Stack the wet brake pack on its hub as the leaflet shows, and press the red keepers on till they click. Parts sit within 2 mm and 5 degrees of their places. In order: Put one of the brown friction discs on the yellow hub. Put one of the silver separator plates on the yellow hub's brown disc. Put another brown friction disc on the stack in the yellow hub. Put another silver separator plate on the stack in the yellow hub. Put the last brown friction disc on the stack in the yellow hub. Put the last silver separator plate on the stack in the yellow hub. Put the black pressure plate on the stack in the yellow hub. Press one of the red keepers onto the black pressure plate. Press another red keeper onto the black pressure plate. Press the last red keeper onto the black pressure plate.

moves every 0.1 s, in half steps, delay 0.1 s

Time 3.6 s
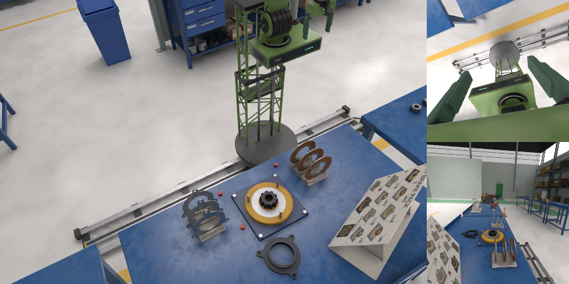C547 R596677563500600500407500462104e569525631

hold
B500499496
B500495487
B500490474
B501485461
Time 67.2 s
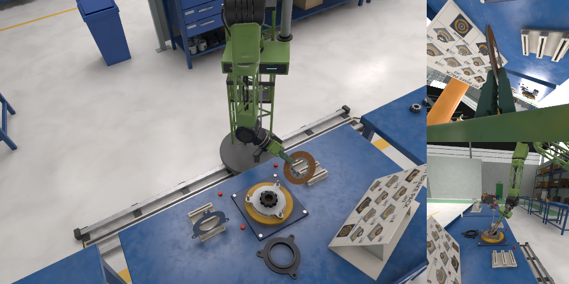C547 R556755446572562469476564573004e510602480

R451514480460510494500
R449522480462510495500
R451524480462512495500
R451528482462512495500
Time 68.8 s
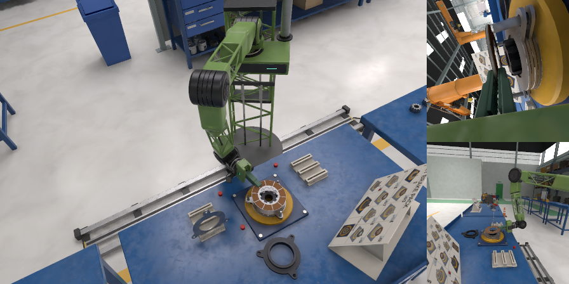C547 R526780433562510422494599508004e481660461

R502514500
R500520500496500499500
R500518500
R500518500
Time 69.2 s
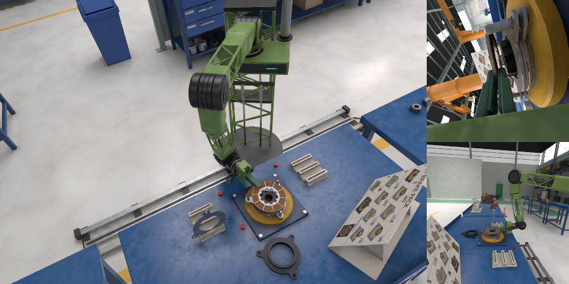C547 R526783433562509422494600506004e481665460

R500516498
R500510500
hold
hold
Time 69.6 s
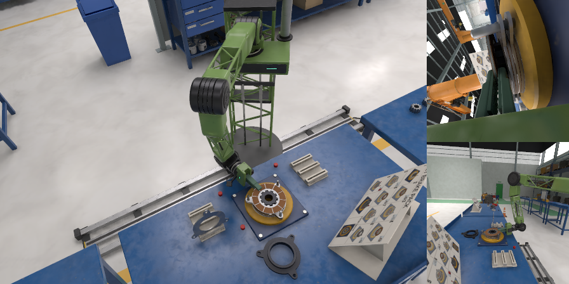C547 R526786433562509422494600506004e480668460

hold
R500500500500500500514
R500500500500500500504
R500498502
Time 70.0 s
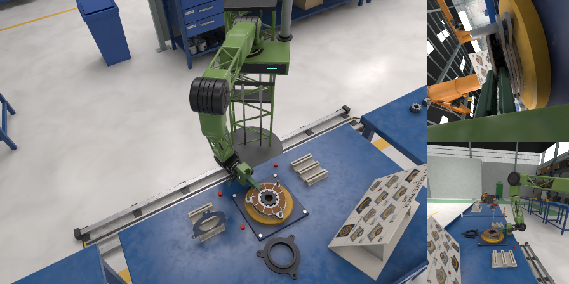C547 R526786433562509422494600507010e481667460

R491498513
R481496523
R476496528
R478498526
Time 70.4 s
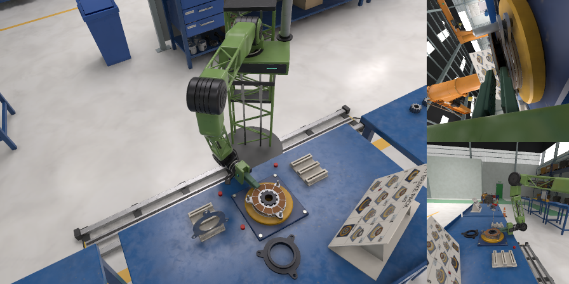C547 R523786436562509422494600506010e476668461

R489498516
R495500505
hold
hold
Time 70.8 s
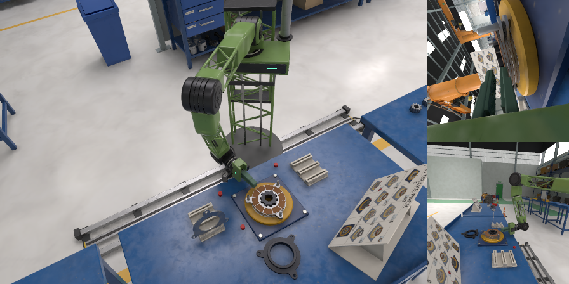C547 R521786439562509422494600506010e474668462

R498490502506498499500
R491480504514494501500
R476458506522492502500
R463442503528490502513
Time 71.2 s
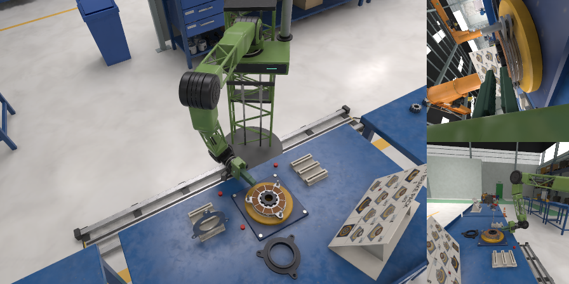C547 R519781439565516426493599515010e470658465

R450430496532488502500
R441426490534486503500
R434426485534486503500
R431430480534486503500
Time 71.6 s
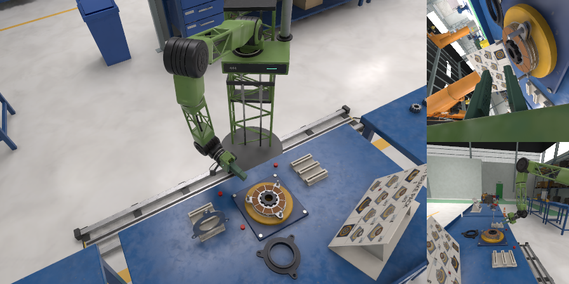C547 R507766437571533438490592538023e462629478

R426438473534488503500
R423444466534488503500
R422452460536486501500
R422460454536486501500
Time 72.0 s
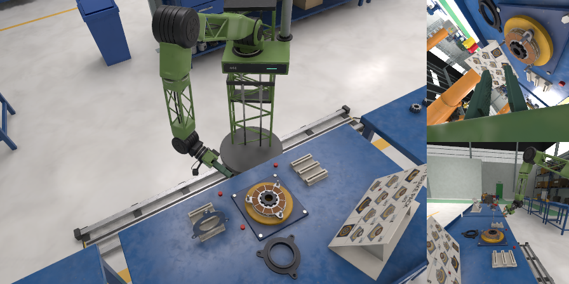C547 R490754431576548455484579559023e458613489

R422472450536488503500
R425484446536488503500
R428494441534488503500
R431506437534488503500
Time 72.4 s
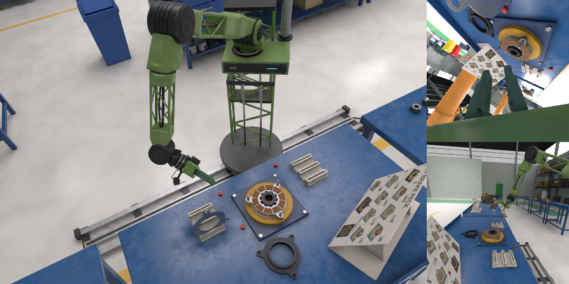C547 R474749419578558477476561575023e454615489

R435516436536488501500
R442526435536488501500
R449536437532488502500
R457540440530490502500
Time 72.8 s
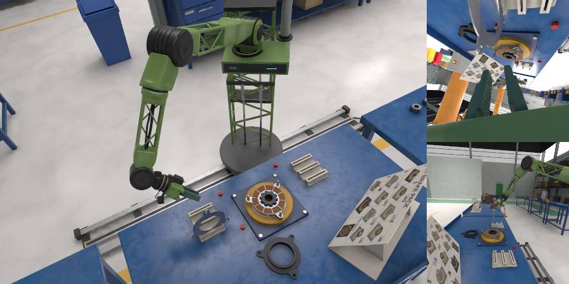C547 R461754406578563500468540586023e450636481

R468542447529490500500
R477546453527490499500
R482546458524492501500
R489544465522492500500
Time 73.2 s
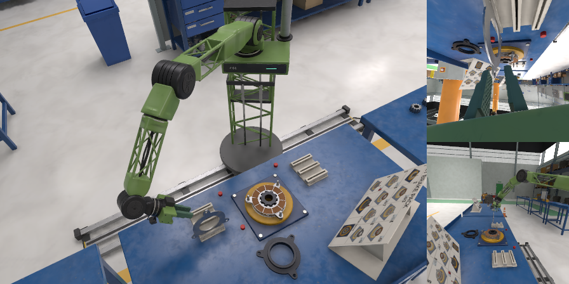C547 R454763395576562519461521590023e449664472

R497544473523492498500
R504542478521492498500
R508532489518494500500
R512520500515496499500
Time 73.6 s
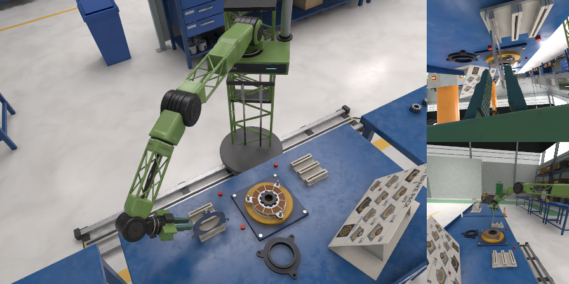C547 R453771391574559532456506590023e451691468

R510510502
hold
hold
hold
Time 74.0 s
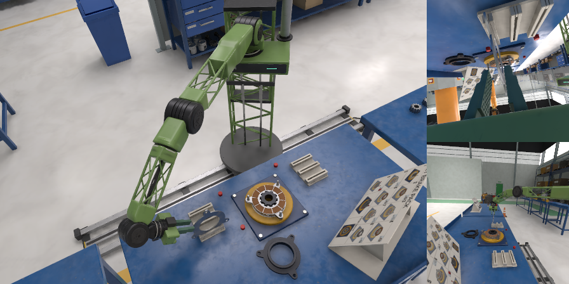C547 R454772391574557535455504589023e452695467

R515510509
R527520516500498500500
R533522517
R528520514
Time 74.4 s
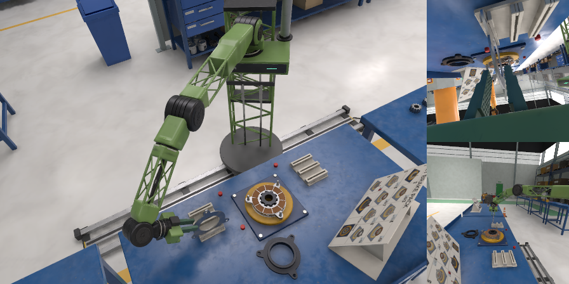C547 R459776393574557535455504589023e454690466

R516512509
hold
hold
R498498500500500500477
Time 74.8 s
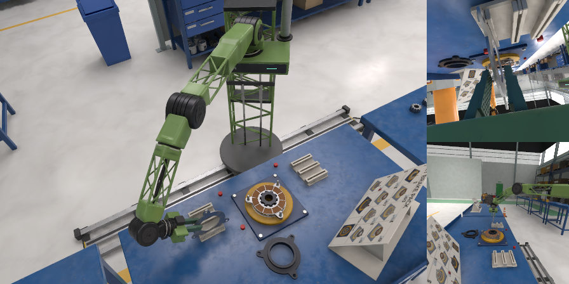C547 R461777394574557535455504589023e455688466

hold
R500500500
hold
hold
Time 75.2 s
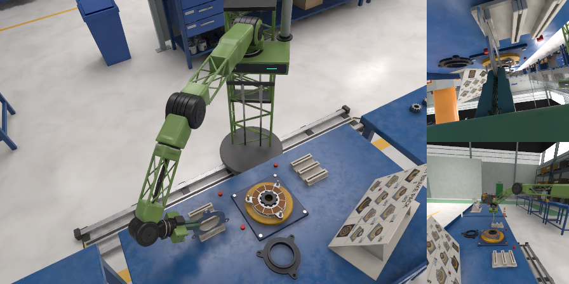C547 R461777394574557535455504589004e455688466

hold
hold
hold
R500480500
R500462500500500500500
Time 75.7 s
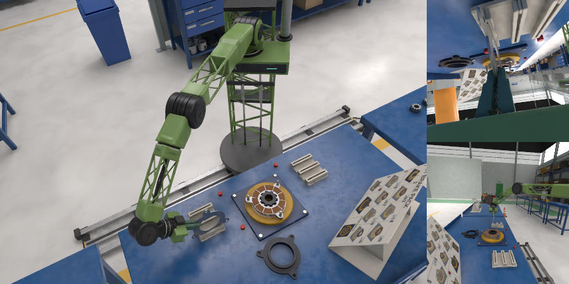C547 R461776394574557535455504589003e455687466

R503450505492504500500
R506456509484510501500
R513454515475512501500
R519456518473514501500
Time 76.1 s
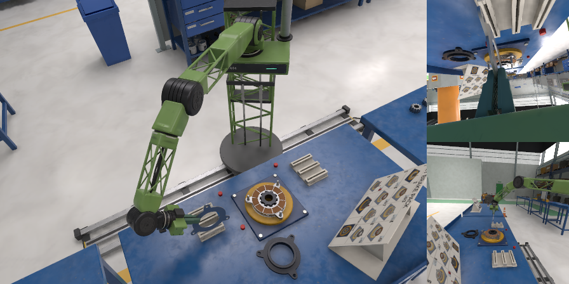C547 R462768396575561526459511591003e455672468

R530458524471516502500
R539458530469516502500
R548458534467516502500
R552464535467516502500
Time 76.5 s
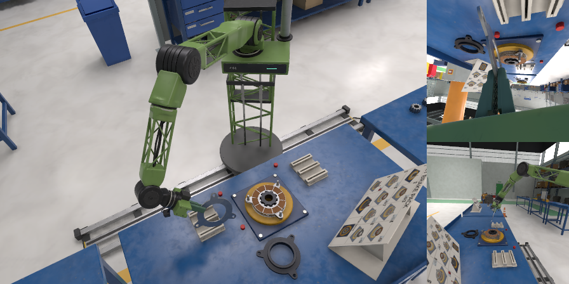C547 R471759402575566499471535589003e458636477

R556470538467516502500
R562474539467516502500
R564482539467516502500
R566490540467516502500
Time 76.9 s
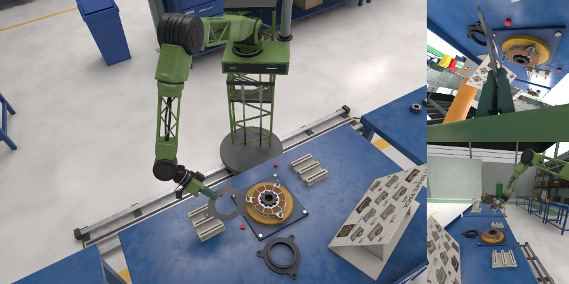C547 R484754410571564472481556581003e464616484

R564496539467516502500
R564498539469516502500
R562506537469514502500
R562510535469514502500
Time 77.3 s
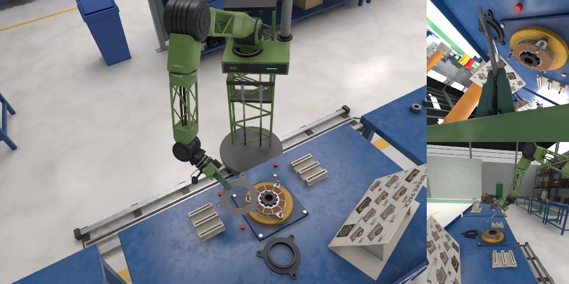C547 R498754418565557449489573567003e470609486

R562516535469516502500
R564522535467516502500
R564528535465516501500
R563536533465516501500
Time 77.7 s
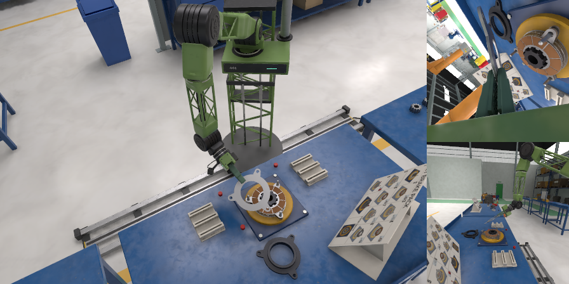C547 R511759425556543429494587549003e479616479

R559540532467516504500
R555546529467516504500
R552548527465516501500
R545550521465516501500
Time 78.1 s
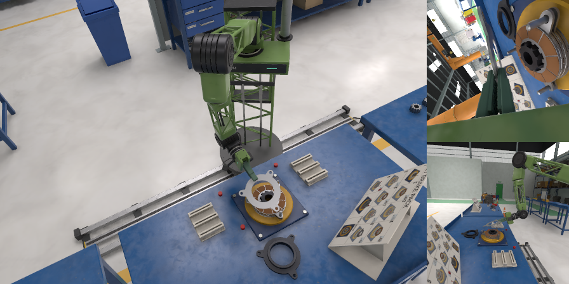C547 R523768432545525414496596526003e490639465

R533546517469514502500
R520536510477510502500
R509522504486506499500
R504508501
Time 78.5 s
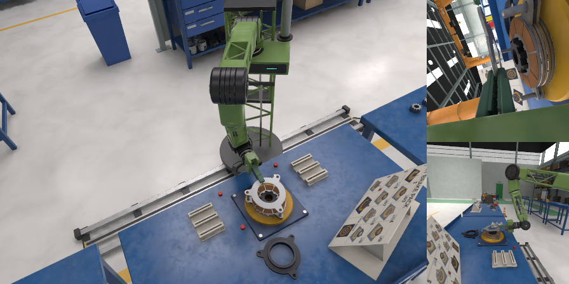C547 R528776434537511408496599510003e499659458

hold
hold
R502504498494500499500
R502512498
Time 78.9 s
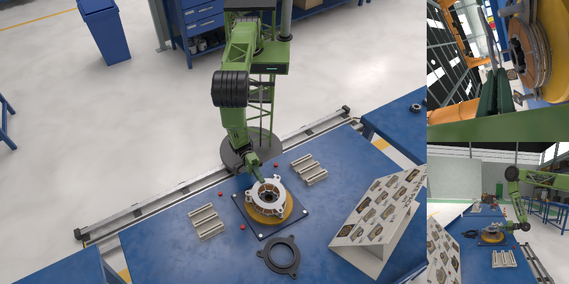C547 R528777434537510407496600509003e500661457

R502518498
R500518500
R500520500496500499500
R500522500
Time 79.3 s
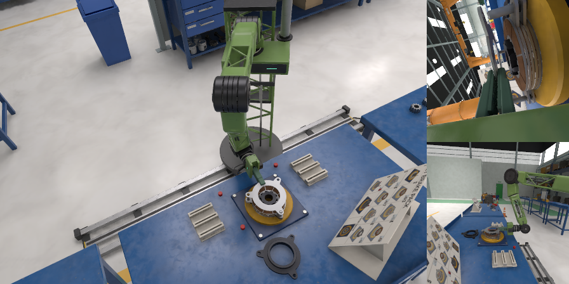C547 R528781434537508407496600508003e500667456

R500520500
R500520500
hold
hold
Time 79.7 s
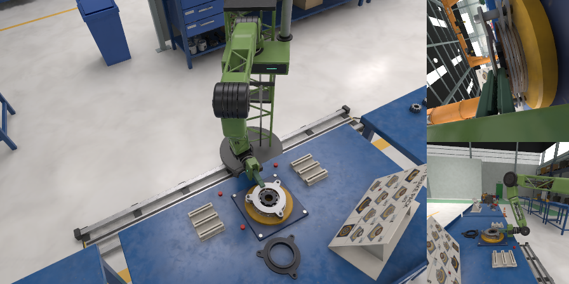C547 R528785434537508407496600507003e500671455

R500498500
hold
R500500500500500500514
R500498500500500500503
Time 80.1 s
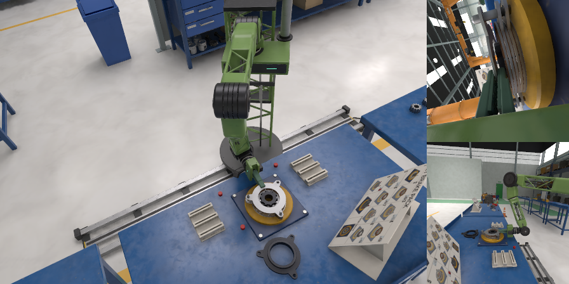C547 R528785434537509407496600508005e500671455

R500498502
R496500511
R489496526
R485494534
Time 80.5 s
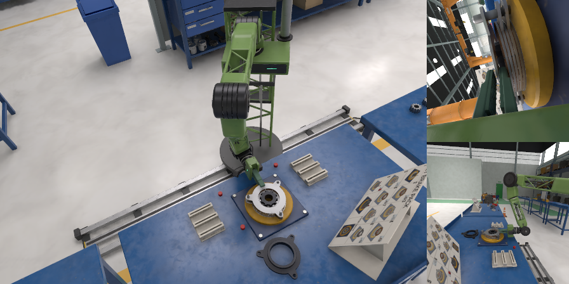C547 R527785436537508407496600508008e498671455

R487496532
R492500519
hold
R500500500
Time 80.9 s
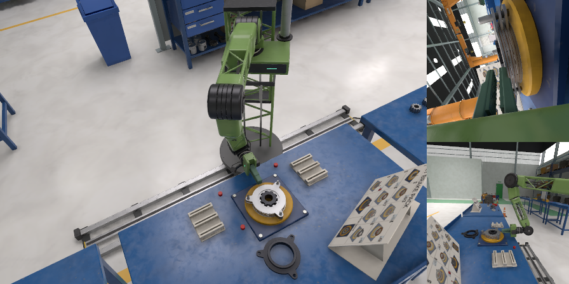C547 R525785441537508407496600507008e494673456

hold
hold
hold
R500492502508500502500
R498482502515500505500
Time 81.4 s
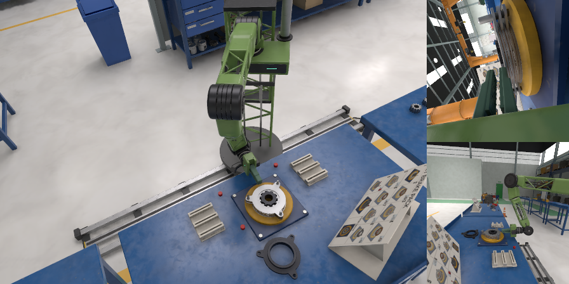C547 R525784441537510408496599509008e495671456

R496462497521500508500
R495450493528500512540
R495442485530500512540
R496442479531500510540
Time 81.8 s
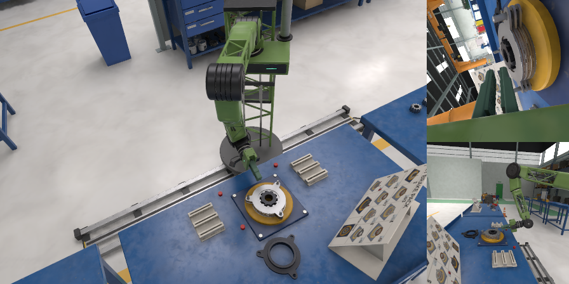C547 R524774439535529411489596527020e496645462

R498446469531502510532
R500448461532502513500
R503452456532500513500
R505462446534500513500
